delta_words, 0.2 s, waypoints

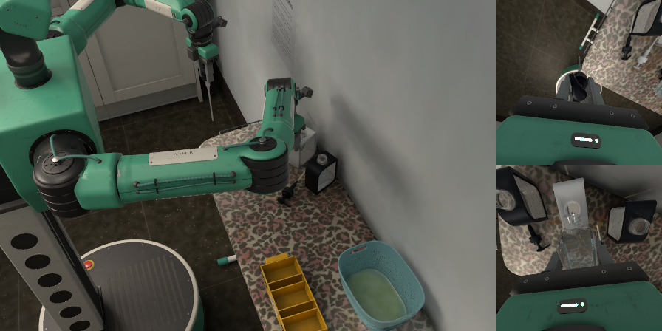R 58 1031 1079, 10 99 9, 73 -1 -68, 56. L -189 924 1290, 0 100 -1, 60 -1 -80, 31. Base. Camera 1882, -4 72 69, 100 6 0

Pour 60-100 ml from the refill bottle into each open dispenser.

R right 0 tipnear 1 tipleft 1 close 6 L right 0 close 31 B500500500
